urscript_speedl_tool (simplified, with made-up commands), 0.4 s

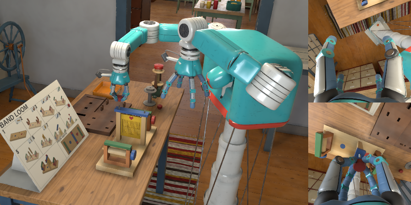R -109 677 1348, -1 100 0, 62 0 78, 21, tips 0 -17 122, 17 0 122, 0 18 122, -18 0 122. L 130 482 1010, 0 100 0, -22 0 98, 126, tips 0 73 123, 73 0 123, 0 -73 123, -73 0 123. Base. Camera 915, 3 46 89, 100 -6 0

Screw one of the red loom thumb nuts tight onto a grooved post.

right: speedl(in_tool([0.001, 0.001, 0.007, 0.00, 0.00, 0.00]), a=5)
right: rq_move(243)
right: set_thumb([0.000, 0.000, 0.000])
right: set_index([0.000, 0.000, 0.000])
right: set_middle([0.000, 0.000, 0.000])
right: set_ring([0.000, 0.000, 0.000])
left: speedl(in_tool([0.000, 0.000, 0.000, 0.00, 0.00, 0.00]), a=5)
left: rq_move(0)
left: set_thumb([0.000, 0.000, 0.000])
left: set_index([0.000, 0.000, 0.000])
left: set_middle([0.000, 0.000, 0.000])
left: set_ring([0.000, 0.000, 0.000])
set_base([0.000, 0.000, 0.000])
